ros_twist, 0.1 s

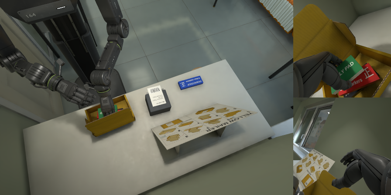R 468 46 1103, 35 64 -69, 72 29 63, 52, tips 13 7 105, 18 72 105, 4 72 105, -10 72 102, -24 74 92. L 463 67 862, 3 0 -100, -98 19 -3, 54, tips 12 -9 105, 17 -77 107, 3 -74 106, -10 -75 102, -23 -82 89. Base. Camera 803 152 1740, -36 14 -92, 36 93 0

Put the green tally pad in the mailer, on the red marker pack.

right_twist: {linear: {x: 0.000, y: 0.000, z: 0.000}, angular: {x: 0.00, y: 0.00, z: 0.00}}
right_gripper: {position: 0.052}
right_thumb: {thumb_x: 0.000, thumb_y: 0.000, thumb_z: 0.000}
right_index: {index_x: 0.000, index_y: 0.000, index_z: 0.000}
right_middle: {middle_x: 0.000, middle_y: 0.000, middle_z: 0.000}
right_ring: {ring_x: 0.000, ring_y: 0.000, ring_z: 0.000}
right_little: {little_x: 0.000, little_y: 0.000, little_z: 0.000}
left_twist: {linear: {x: 0.002, y: -0.003, z: -0.101}, angular: {x: 0.00, y: 0.00, z: 0.00}}
left_gripper: {position: 0.039}
left_thumb: {thumb_x: 0.000, thumb_y: 0.000, thumb_z: 0.000}
left_index: {index_x: 0.000, index_y: 0.000, index_z: 0.000}
left_middle: {middle_x: 0.000, middle_y: 0.000, middle_z: 0.000}
left_ring: {ring_x: 0.000, ring_y: 0.000, ring_z: 0.000}
left_little: {little_x: 0.000, little_y: 0.000, little_z: 0.000}
cmd_vel: {linear: {x: 0.000, y: 0.000}, angular: {z: 0.00}}
